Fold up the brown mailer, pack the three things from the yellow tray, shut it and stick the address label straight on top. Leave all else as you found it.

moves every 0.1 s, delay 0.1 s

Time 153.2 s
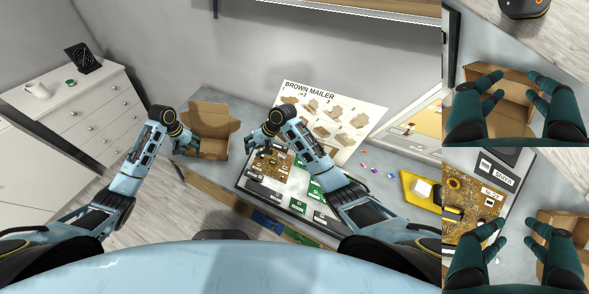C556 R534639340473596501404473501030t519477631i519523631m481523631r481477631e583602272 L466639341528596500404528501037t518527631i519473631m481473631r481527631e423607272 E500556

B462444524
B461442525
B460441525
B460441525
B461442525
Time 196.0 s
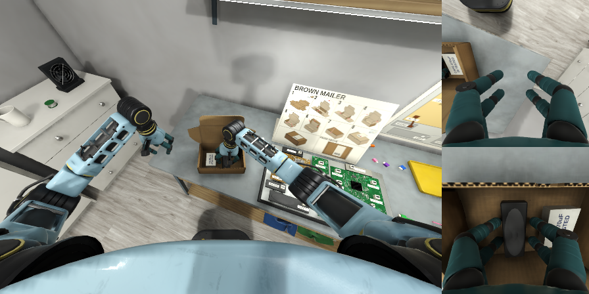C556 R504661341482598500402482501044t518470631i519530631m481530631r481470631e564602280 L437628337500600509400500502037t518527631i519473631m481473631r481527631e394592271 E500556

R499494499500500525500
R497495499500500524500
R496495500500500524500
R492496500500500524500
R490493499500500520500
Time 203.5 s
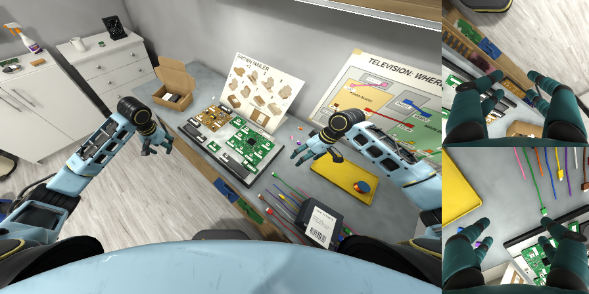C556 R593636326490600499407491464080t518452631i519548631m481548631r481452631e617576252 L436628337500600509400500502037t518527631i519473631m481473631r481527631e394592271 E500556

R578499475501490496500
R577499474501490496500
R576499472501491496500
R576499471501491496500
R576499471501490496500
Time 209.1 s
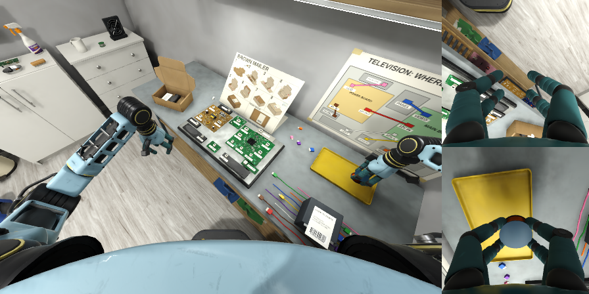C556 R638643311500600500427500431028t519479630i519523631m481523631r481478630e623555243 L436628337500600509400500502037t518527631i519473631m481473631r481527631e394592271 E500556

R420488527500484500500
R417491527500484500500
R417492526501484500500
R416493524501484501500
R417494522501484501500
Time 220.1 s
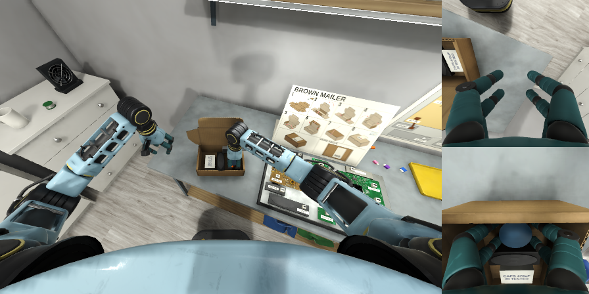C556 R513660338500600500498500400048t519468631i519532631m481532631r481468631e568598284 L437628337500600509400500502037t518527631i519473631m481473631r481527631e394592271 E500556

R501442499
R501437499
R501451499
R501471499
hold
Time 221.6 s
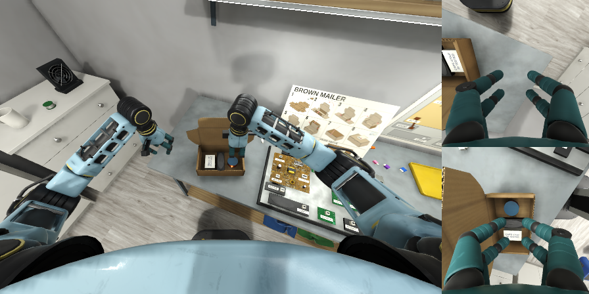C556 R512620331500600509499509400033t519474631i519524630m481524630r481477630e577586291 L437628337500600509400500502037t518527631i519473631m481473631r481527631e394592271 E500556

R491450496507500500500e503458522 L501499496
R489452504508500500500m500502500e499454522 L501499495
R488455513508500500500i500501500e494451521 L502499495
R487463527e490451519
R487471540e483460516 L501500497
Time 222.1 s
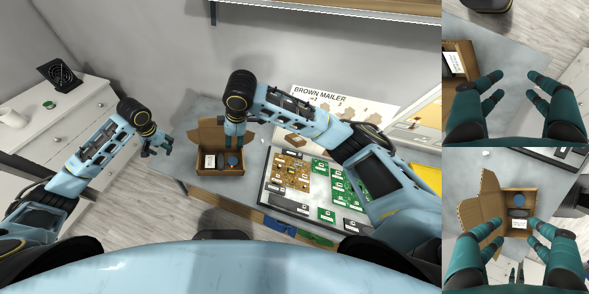C556 R507602334501598520499520402041t519472632i519529631m481529631r481472631e577568300 L437628335500600509400500502037t518527631i519473631m481473631r481527631e394592270 E500556

R487479551e475468514
R489485555e472477511
R493490542e478486507
L501499498
R500498508
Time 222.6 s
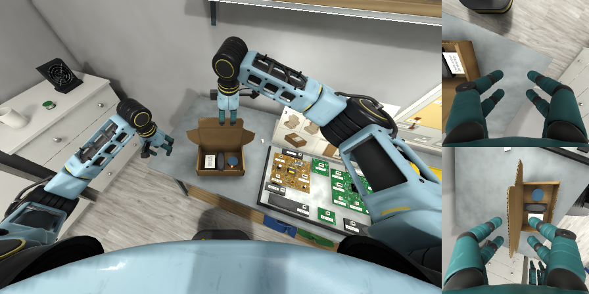C556 R503596352500598519499519402041t519472632i519529631m481529631r481472631e568559304 L437628335500600509400500502037t518527631i519473631m481473631r481527631e394592269 E500556

hold
hold
hold
R501507501t500506500i500494500m500495500r500506500
R501514502
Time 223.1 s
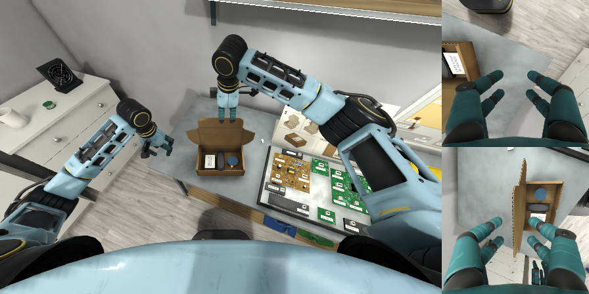C556 R503596353500598520499520402039t519473632i519528631m481528631r481473631e568559304 L437628335500600509400500502037t518527631i519473631m481473631r481527631e394592269 E500556

R501519503t500506500i500494500m500495500r500506500
R501521503t500506500i500494500m500495500r500506500
R501522504t500506500i500494500m500495500r500506500
R501521503t500506500i500494500m500495500r500506500
R501515502t500506500i500494500m500495500r500506500
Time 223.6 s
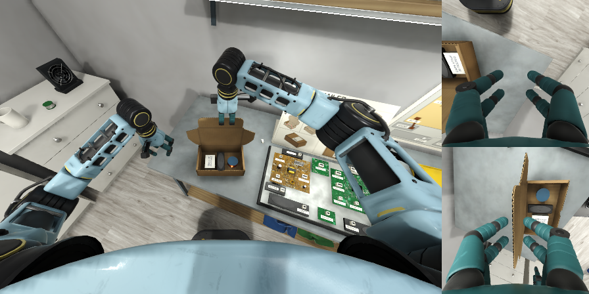C556 R503604354500598520499520402019t519483632i519518631m481520631r481482631e568562303 L437628335500600509400500502037t518527631i519473631m481473631r481527631e394592269 E500556

Rt500506500i500494500m500495500r500506500
Rt500506500i500494500m500495500r500506500
Rt500506500i500494500m500495500r500506500
Rt500506500i500494500m500495500r500506500
Rt500505500i500494500m500495500r500506500
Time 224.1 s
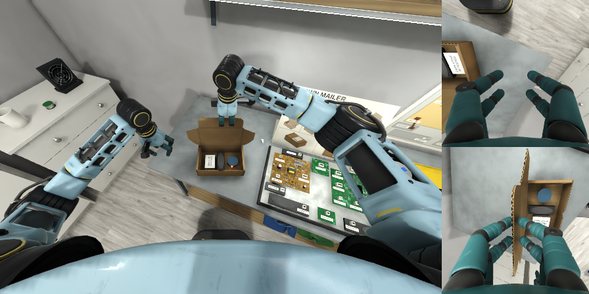C556 R503606355500598520499520402002t519492632i519510631m481513631r481491631e568563303 L437628335500600509400500502037t518527631i519473631m481473631r481527631e394592269 E500556

Rt500501500i500499500m500495500r500505500
Rm500495500r500501499
Ri500499499m500495500
R501500498502500500500t500507498i500491497m500495498r500508497
R501501494508500500500t500512494i500484492m500488493r500517492
R501501489514500500500t499517491i500477488m500480488r500524487
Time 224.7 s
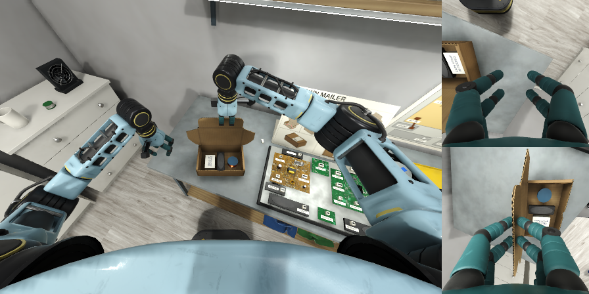C556 R503606355500598521499521402000t519494632i519509632m481509631r481493631e569564303 L437628335500600509400500502037t518527631i519473631m481473631r481527631e394592269 E500556

R501502485520500500500i500476487m500479488r500523487
R501502483522500500500
R501504481525500500500
R501506480527500500500
R501510479528500500500
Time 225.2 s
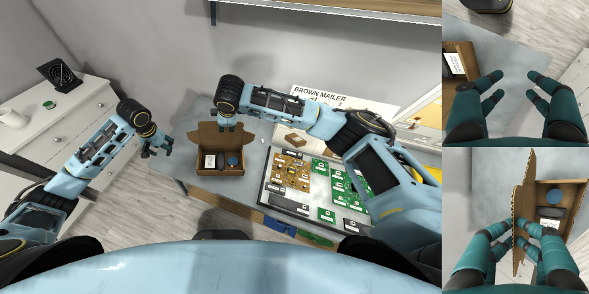C556 R504607350501588548499548412000t518495631i519508631m481508630r481494631e576566301 L437628335500600509400500502037t518527631i519473631m481473631r481527631e394592270 E500556

R501514479527500500500
R501520482529500500500
R501525487530500500500t500516491i500478488m500482490
R501527493527499501500
R501525499523499500500
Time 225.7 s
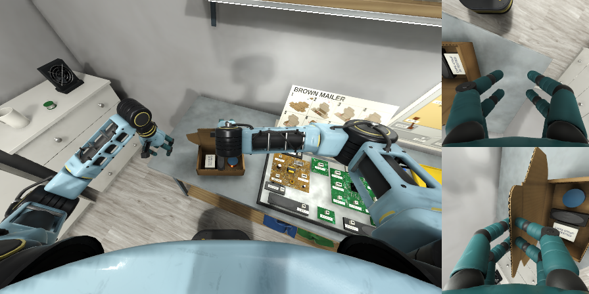C555 R503611344502561579499579439000t518492632i519505630m481505629r481492632e579572299 L437628336500600509400500502037t518527631i519473631m481473631r481527631e394593271 E500556

R501522502520499500500
R501519502519500500500t500517492m500481489
R501517501519500500500
R501516502520500500500i500477487m500479488
R501517504521500500500
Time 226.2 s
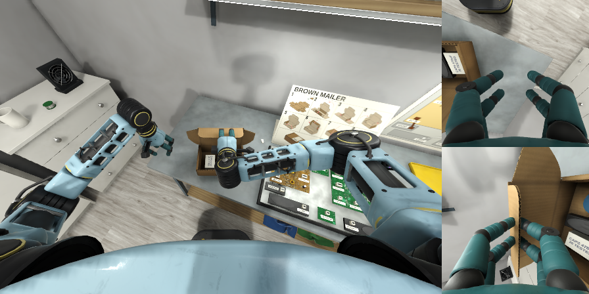C556 R503617344502535594499594465000t519494631i519507631m481508630r481494631e576578297 L437628335500600509400500502037t518527631i519473631m481473631r481527631e394592270 E500556

R501516505520500500500
R501513503514500500500
Rt500515493i500476486r500522488
hold
hold
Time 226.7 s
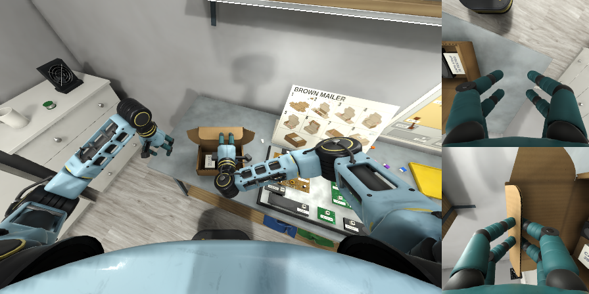C556 R503621345502514599499599486000t519494631i519508632m481508631r481494631e572582296 L437628335500600509400500502037t518527631i519473631m481473631r481527631e394592270 E500556

hold
hold
R501500500500500500500i500475485m500477486r500521489
hold
hold
hold
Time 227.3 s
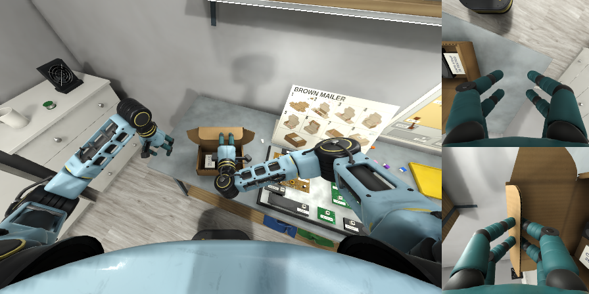C556 R503620345502513599499599487000t519494631i519508632m481508631r481494631e572582296 L437628335500600509400500502037t518527631i519473631m481473631r481527631e394592270 E500556

hold
R501500499500500500500
hold
Rt500514494i500474484m500476485r500520490
hold
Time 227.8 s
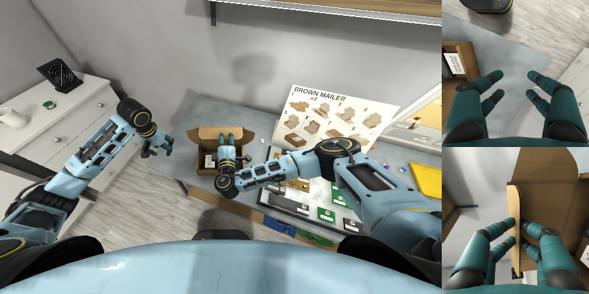C556 R503620345502512599499599488000t519494631i519507631m481508631r481494631e572582296 L437628335500600509400500502037t518527631i519473631m481473631r481527631e394592270 E500556

hold
Rt500509496i500484491m500485492r500513494 Lt500503500i500497500m500497500r500503500
Rt500502499i500497499m500497499r500502499
Rt500498500i500502500m500502500r500498500
Rt500497500i500504500m500504500r500497500
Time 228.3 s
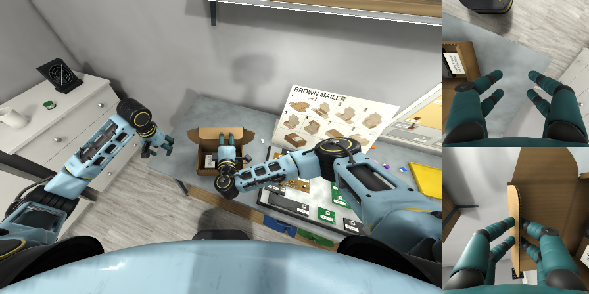C556 R503620345502512599499599488000t519492631i519508632m481509631r481492631e572582296 L437628335500600509400500502042t518529631i519471631m481471631r481529631e394592270 E500556

Rt500493500i500508500m500508500r500493500
Rt500480499i500519499m500520500r500479499
Rt500476498i500519499r500475497
Rt500479497r500478497
Rt500487498r500486497
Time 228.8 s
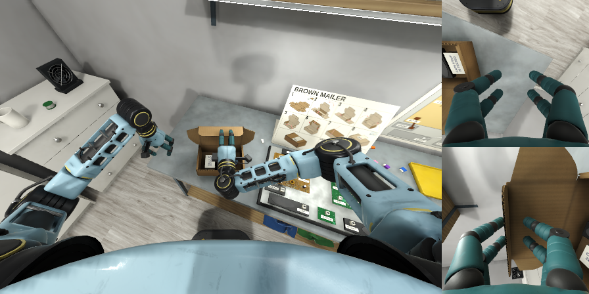C556 R503620345502513599499599487041t519469630i519526631m481526631r481469631e572582295 L437628335500600509400500502043t518529631i519470631m481470631r481529631e394592270 E500556

Rt500497500i500502500m500501500r500494499
Rt500509501i500491498m500491498r500512500
Rt500517499i500482495m500482495r500524498
Rt500519498i500475493m500476493r500528496
Rt500511498i500484495m500484495r500518496
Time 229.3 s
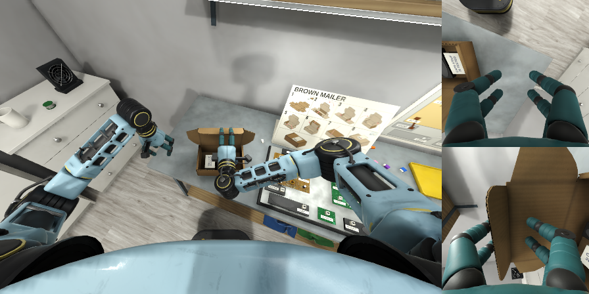C556 R503620345502513599499599487029t519473629i519518628m481518628r481474629e572582295 L437628335500600509400500502043t518529631i519470631m481470631r481529631e394592270 E500556

Rt500506500i500492499m500493499r500510499
Ri500500502m500500502r500504500
Rt500500502i500503504m500504504r500502502
Ri500504503m500504503r500501501
R501499499497500500500t500499501i500504503m500504503r500500501
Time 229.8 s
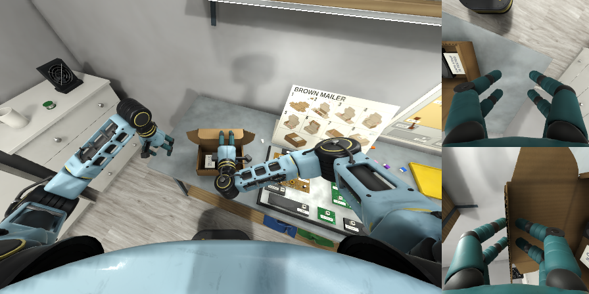C556 R503620345502513599499599487013t519480630i519509628m481509628r481481630e572582295 L437628335500600509400500502043t518529631i519470631m481470631r481529631e394592270 E500556

R501496496491500499500t500499501i500504502m500504502r500500501
R501491492485500499500t500498500i500504501m500504501r500499500
R500486489483500499500r500499500
R500481487482500500500t500501500i500500501m500500501r500501500
R500477484483499500500i500500501
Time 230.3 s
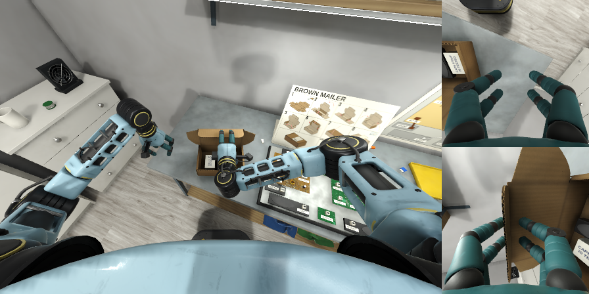C556 R503618343502528596500596472020t519478630i519514630m481514630r481478631e576579296 L437628335500600509400500502043t518529631i519470631m481470631r481529631e394592270 E500556

R501475482484499500500t500492501i500516501m500515501r500492501 L501498499
R504474482485500500500m500516500r500491500 L501497499
R509476483484499502500m500514500 L502494500502504499500
R517479485482497506500 L503490501505515495500
R524482487481495510500 L504485501509526491500
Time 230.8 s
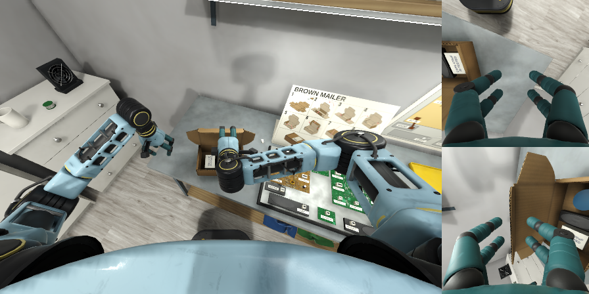C556 R505609336500549587499587451042t519471631i519528631m481528631r481471631e582574296 L437627335501600510400501504043t518529631i519470631m481470631r481529631e393592269 E500556

R531485488480494513500 L505480502511533489500
R535487488479494514500 L506478502512536488500
R537488489479494515500 L507477503512537487500
R537489491479493515500 L507477504512537487500
R536491494479493515500 L507478506513537487500
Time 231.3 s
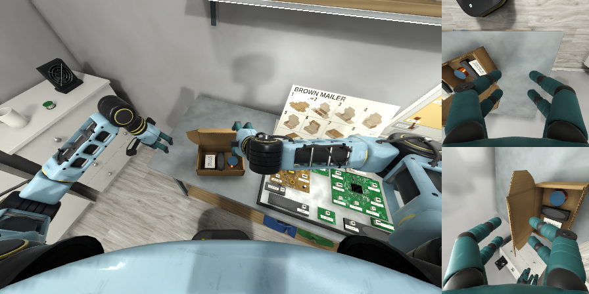C556 R516604331483570569490568428043t519470631i519530631m481530631r481470631e604567283 L440619337524595518414512549043t518529631i519470631m481470631r481530631e386587264 E500556

R535494498479493515500 L508481508513537487500
R534499504479493516500 L509486511513538487500
R533504513479494516500 L511490515512537487500
R531510522478494517500 L514496519511533488500
R530515532477494517500 L516501523510530489500
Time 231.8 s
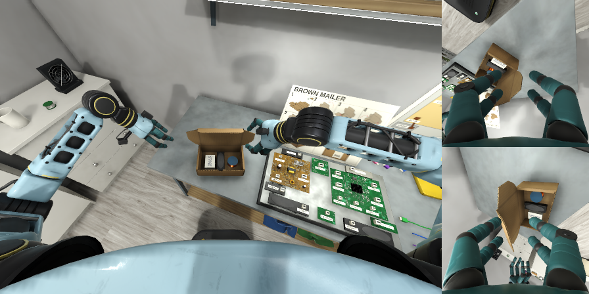C556 R529604331461581543487541410043t519470631i519530631m481530631r481470631e617560267 L444613341549586514453513587043t518529631i519470631m481470631r481530631e387587267 E500556

R527522540477493518500 L518506526510528490500
R525528547477493518500 L519510530510527491500
R523532552478493517500 L520514532510526491500
R519531548481494516500 L519514530509523492500
R512521531488496511500 L514510519506515495500
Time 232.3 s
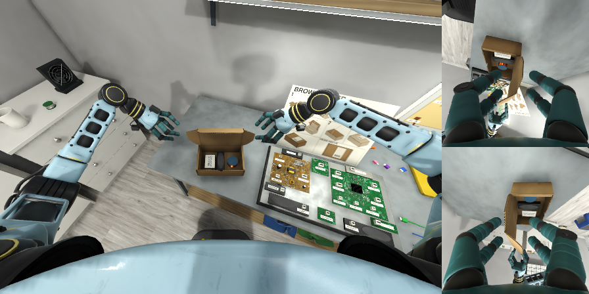C556 R540614348439578511491507401043t519470631i519530631m481530631r481470631e609566276 L452616352564576501491505599043t518529631i519470631m481470631r481530631e399589280 E500556

R505511514494498506500
hold
hold
L499500499
L500501500500500500500
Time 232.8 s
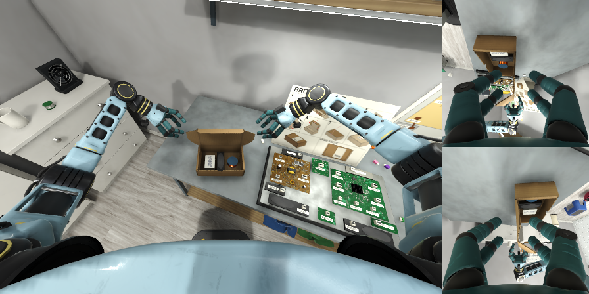C556 R542618353433574503493498400043t519470631i519530631m481530631r481470631e606569280 L455618355567574498501502600043t518529631i519470631m481470631r481530631e402589282 E500556

hold
L500500499
hold
hold
R499499498 L499498498
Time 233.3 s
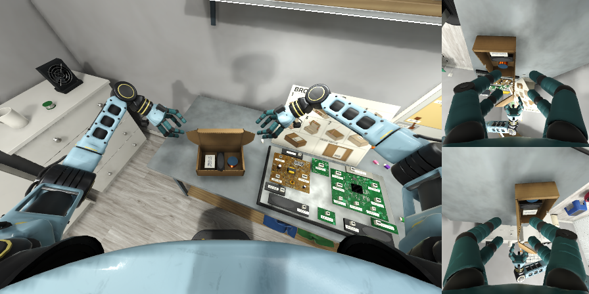C556 R542618353433574503493498400043t519470631i519530631m481530631r481470631e606568280 L454618356567574498501502600043t518529631i519470631m481470631r481530631e402589282 E500556

hold
hold
hold
R490510498501501500500t500506500i500495500m500495500r500505500e497501503 L510510498501500500500t500495500i500505500m500505500r500495500
R480521497502502500500 L519521497502500500500
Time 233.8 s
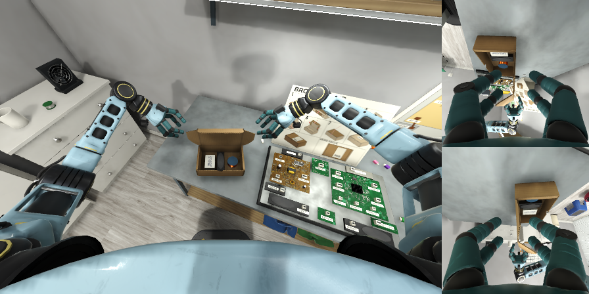C556 R541619353433574504493499400041t519472631i519529631m481529631r481471631e606568280 L455619355567574498501502600041t518528631i519471631m481471631r481529631e402589282 E500556

R473529496503503500500t500506500i500495500m500495500 L527530497503500500500t500495500i500505500m500505500r500495500
R472530496503503500500t500506500i500495500m500495500r500505500 L528531497503500500500t500495500i500505500m500506500r500495500
R479522497t500506500i500495500m500495500r500505500 L521523497t500495500i500505500m500506500r500495500
R488512497t500506500i500495500m500495500 Lt500495500i500505500m500506500r500495500
Rt500506500i500495500m500495500r500504500 L505504498501500500500t500495500i500505500m500506500r500495500
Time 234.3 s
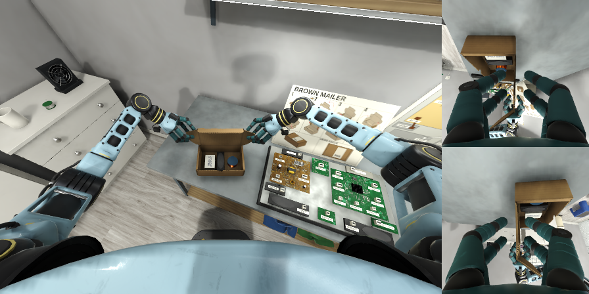C556 R532629353433574508490501401024t519482631i519521631m481522631r481478631e603572281 L464629355567574500502499600025t518520631i519479631m481480631r481521631e406594281 E500556

Rt500506500i500495500m500495500r500504500 Lt500495500i500505500m500506500r500495500
Rt500506500i500495500m500495500r500504500 Lt500495500i500505500m500506500r500495500
Rt500506499i500495500m500495500r500504500 Lt500495500i500505500m500506500r500495500
Rt500506499i500495500m500495500r500504500 Lt500495500i500505500m500506500r500495500
Rt500506500i500495500m500495500r500504500 Lt500495500i500505500m500506500r500495500
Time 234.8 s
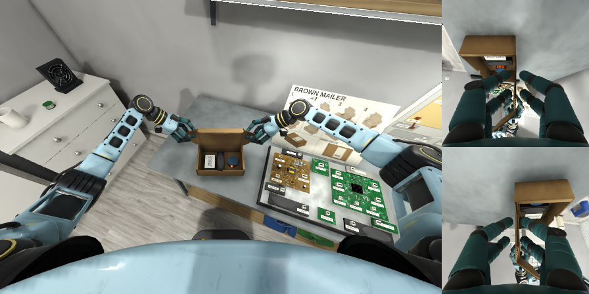C556 R531629352433574508490502401007t519491631i519514631m481514631r481484631e603572281 L465629355567574500502498600010t518512631i519486631m481488631r481514631e406594281 E500556

Ri500495500m500495500r500504500 Lt500495500i500505500m500506500r500495500
Rt500503500i500495500m500495500r500504500 Lt501495500i500505500m500506500r500495500
Rt500501500i500499500m500495500r500504500 Li500505500m500502500r500495500
Rm500495500r500504500 Lt500501500i500505500m500500499r500495500
Rm500499500r500504501 Lt500494497i500509496m500511495r500491496
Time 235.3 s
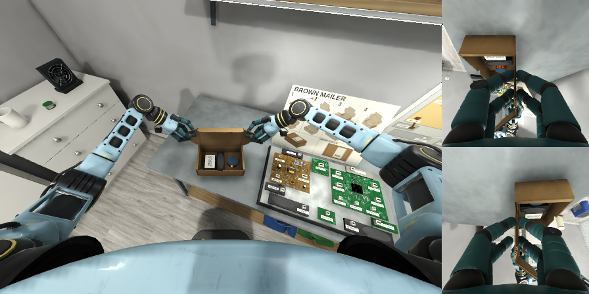C556 R532629352433574508490502401001t519494632i519511632m481509632r481490631e603572281 L464629355567574500502498600000t519508632i519491632m481492632r481509632e406594281 E500556

R499500499500502500500r500504500 L500500498500499500500t500482490i500525485m500528483r500475485
R499500496500509500500m500500499r500505500 L500500495500490500500t500473482i500536471m500539470r500463471
R498500493500516500500t500507497i500489496m500488495r500509496 L501500492500481500500t500471480i500538467m500541465r500461466
R498500491500522500500t500518489i500473484m500472483r500524485 L501500489500474500500t500472481i500538468r500461467
R497500490500524500500t500527481i500461470m500460469r500536471 L502500488500471499500
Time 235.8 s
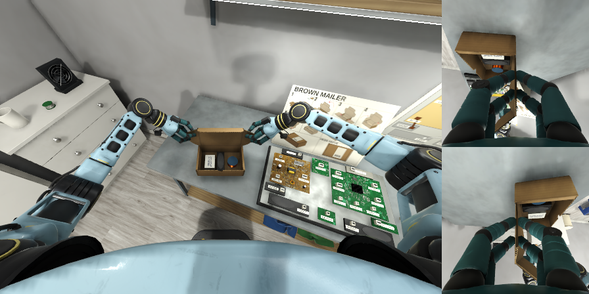C556 R531630351435574517476502403000t519496631i519509631m481508631r481494631e606571278 L465629353566575511486498599000t519506630i519494630m481495631r481507630e403596275 E500556

R496500490500525500500t500528480i500460468m500459466r500538468 L503500488500469499500m500540466r500462468
R496499490500526501500 L504500488500469499500
R495499489500528501500 L505500489500469499500e496512471
R494500490500529501500 L506500489500469499500e501513473
R493500490500530501500 L507500490500469499500e507515476
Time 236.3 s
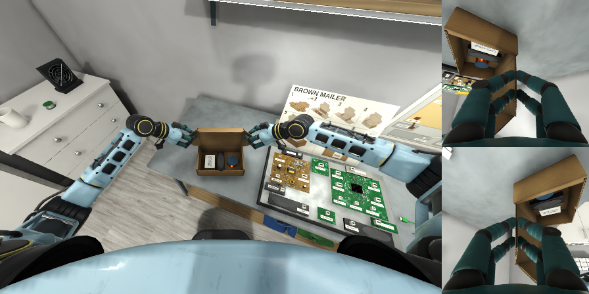C556 R530630349446574540442502418000t518496630i519508630m481507631r481495630e611569273 L466629350556574537446498584000t519506630i519494630m481494631r481507630e399601263 E500556

R492500490500531501500 L508500491500469499500
R491500491500531501500 L508500491500468499500
R491499492500532501500 L509500492501468499500
R490500494501532502500 L510500493501468499500
R489500495502533502500 L510500494501468499500
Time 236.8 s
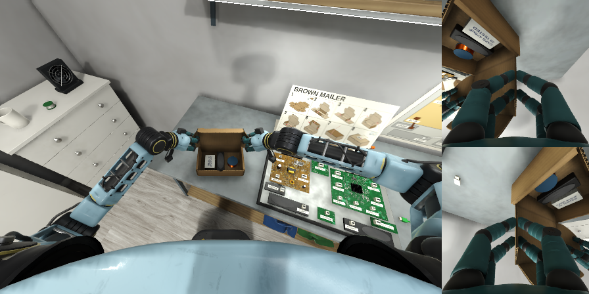C556 R527630346466574559414501449000t518496630i519508630m481507631r481495630e608576273 L469630347535573558415499553000t519506630i519494630m481495631r481507630e405608256 E500556

R489499496502533502500 L510500495501468498500
R489499497502533501500 L511500496502467498500e545520492
R488499497502533501500 L511500497502467499500e548518494
R488500497502533501500 L511501497502467499500e550515496
R489501495502533502500e459524516 L511501495502467499500
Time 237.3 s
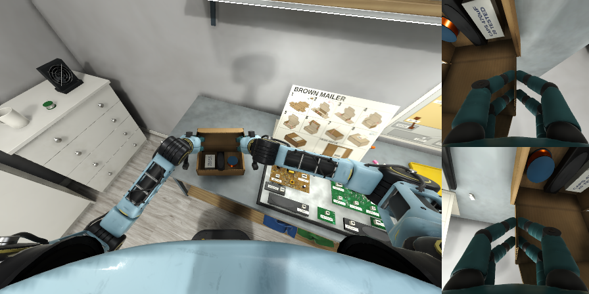C556 R523630345494572569400500492000t519496630i519508630m481507631r481495630e596587278 L473630346508572569401500512000t519506630i519494630m481494631r481506630e422615252 E500556

R491502493503531502500 L510503493503469499500
R493505490510523502500 L507506490510478498500
R496508486518513501500r500535470 L504509486518488499500
R499512483524505500500 L501513483524495499500
R501515481527500500500 L499516482528500500500
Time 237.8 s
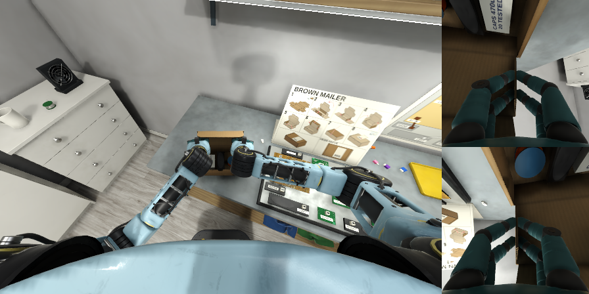C556 R520632341514560579402497520000t518496630i519508630m481508631r481495630e587595279 L475631342489560580401503484000t519506630i519494630m481494631r481506630e429618245 E500556

R502518481529497499500 L497519482530503501500
R503521482531495497500 L496521482531506503500t500473482
R503523482532493496500e498512485 L496523482532508504500
R503523483531492495500e495511488 L497523483530508504500
R503517487523494497500 L498518487522507503500
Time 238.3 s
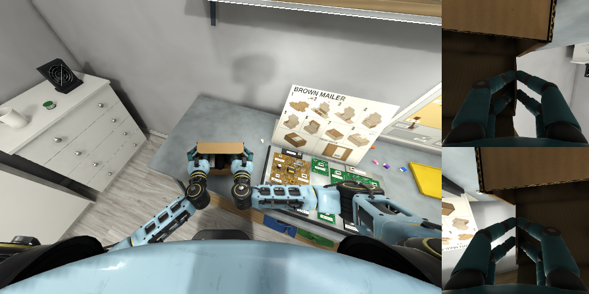C556 R521639336510521597401495511000t518496630i519508630m481508631r481495630e586600272 L474638336493521598400505492000t518506630i519494630m481494631r481506630e419616235 E500556

R502510491513496498500
hold
L500502497502501500500
L500501498
hold
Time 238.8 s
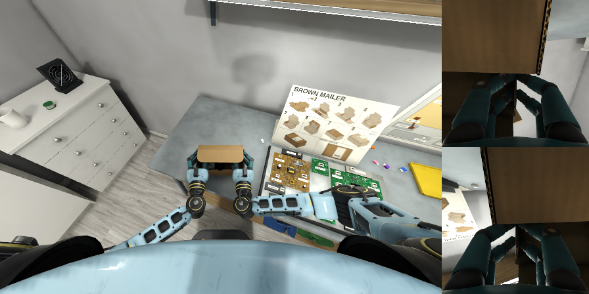C556 R521641334507510599400496507000t519496630i519508630m481507631r481495630e585602271 L474641334497510599400504497000t518506630i519494630m481494631r481506630e417615234 E500556

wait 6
Rt500527481m500459465 Lt500486493i500522487m500524486r500478487
Lt500499500i500499500m500499500r500499500
Lt500502500i500498500m500498500r500502500
Lt500504500i500496500m500496500r500504500
Lt500510499i500490499m500489499r500510499
Lt500524499i500478500m500476498r500523499
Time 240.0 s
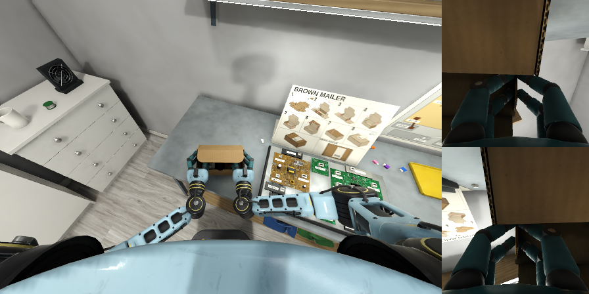C556 R521641334507510599400496507000t519496630i519508630m481507631r481495630e586602271 L474641334497510599400505497008t518513631i519489631m481488631r481511631e417615234 E500556

Lt500538497i500469500m500468499r500531500
Lt500538499i500463500m500464499r500537500
Lt500524500i500471500m500473500r500528500
hold
Lt500502501
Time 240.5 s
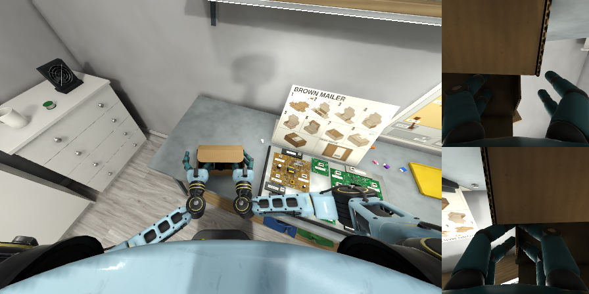C556 R521641334507510599400496507000t519496630i519508630m481507631r481495630e586602271 L474641334497510599400505497093t518557630i519447631m481447631r481553631e417615234 E500556

hold
hold
Lr500501500
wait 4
L499498491
L498496477
L495494465
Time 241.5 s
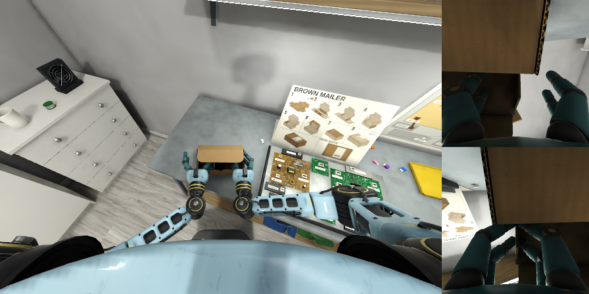C556 R521641334507510599400496507000t519496630i519508630m481507631r481495630e586602271 L474641332497510599400505497096t518556631i519444631m481445631r481556631e416615233 E500556

L490493462
Rt500526482i500461468m500459464r500535471 L482493466498502499500
L472493475494507496500
L461494485490512494500
L454494493488515493500e430451504
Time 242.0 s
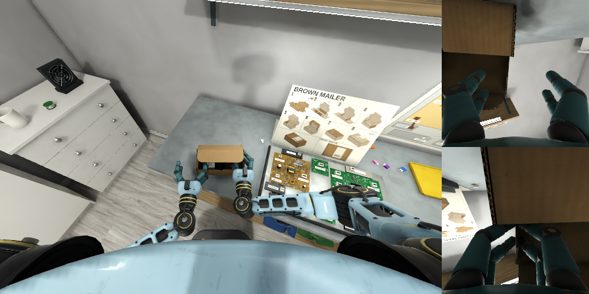C556 R521641334506510599400496507000t519496630i519508630m481507631r481495630e585602271 L465638320504516599400508503096t518556631i519444631m481444631r481556631e402607225 E500556

L452494499487516492500
L453493503487517492500
L460491510485519491500
L469489516483522490500
L478487523480525489500
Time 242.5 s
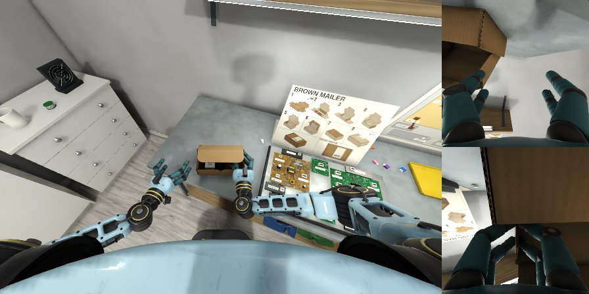C556 R522641334507510599400496507000t519496630i519508630m481507631r481495630e586602271 L448636323532533589406522525096t518556631i519444631m481444631r481556631e377582234 E500556

R501500499m500458463 L485486528478526489500
L489485531477527488500
L491483533477528487500
L493482534477528487500
L498484535477528487500e513523538
